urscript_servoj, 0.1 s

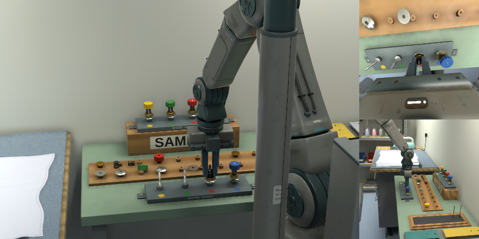R joints -15 23 -2 122 1 35 17, 465 97 55, 0 0 -100, -9 -100 0, 13. Torso joints 507. Base. Camera -845 465 791, 90 -20 -40, -22 -97 -2
servoj([-0.2581, 0.4007, -0.0281, 2.1255, 0.0236, 0.6116, 0.3026])
rq_move(225)
set_torso([0.507])
set_base([0.000, 0.000, 0.0000])

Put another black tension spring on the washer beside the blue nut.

servoj([-0.2601, 0.4024, -0.0280, 2.1231, 0.0234, 0.6125, 0.3049])
rq_move(158)
set_base([0.000, 0.000, -0.0002])
